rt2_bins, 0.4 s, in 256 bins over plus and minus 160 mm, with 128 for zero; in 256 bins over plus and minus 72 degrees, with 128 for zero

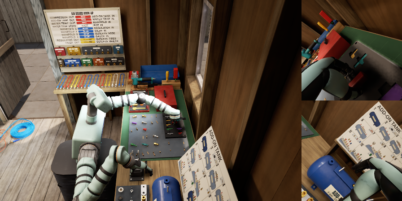R 387 -399 359, 0 0 -100, 100 0 0, 81, tips 13 -10 103, 18 89 104, 3 90 105. L 667 313 41, -1 0 -100, -1 -100 0, 20, tips 13 -22 105, 20 -55 106, 5 -56 105. Base. Camera 420 -1111 1359, 3 80 -60, 100 -6 -2

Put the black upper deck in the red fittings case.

0 128 128 128 128 128 128 0 128 128 128 128 128 128 128 128 128 128 128 126 128 128 128 255 128 124 128 128 131 128 128 133 128 128 128 128
